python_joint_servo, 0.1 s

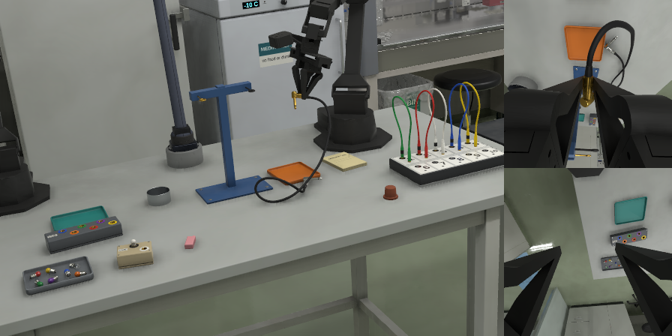R joints 1 -21 92 -1 107 1, 300 -471 323, 3 -2 -100, 0 100 -2, 66. L joints 37 -26 120 14 74 -47, 246 275 209, 3 -31 -95, 99 15 -1, 11. Camera 1918 -239 674, -92 20 -35, 25 96 -9
right.servo_j([0.012, -0.359, 1.600, -0.020, 1.873, 0.009])
right.gripper.move(0.066)
left.servo_j([0.639, -0.449, 2.090, 0.236, 1.291, -0.818])
left.gripper.move(0.011)

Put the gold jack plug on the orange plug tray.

left.servo_j([0.710, -0.496, 2.224, 0.129, 1.138, -0.822])
left.gripper.move(0.001)
